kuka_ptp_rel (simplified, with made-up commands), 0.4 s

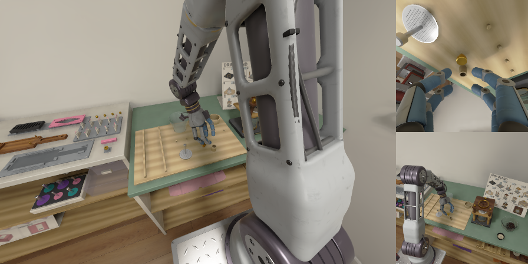R joints -9 25 117 -19 59 62, 708 -10 884, -27 -32 -91, 76 -65 0, 37, tips 18 -26 146, 18 26 146, -18 27 147, -18 -26 146. Torso joints 336. Head -18 43. Camera 315 164 1313, 70 -23 -68, -31 -95 0

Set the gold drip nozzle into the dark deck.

PTP_REL {A1 -0.12, A2 1.34, A3 0.14, A4 -0.25, A5 -1.38, A6 0.65}
GRIP(37.1)
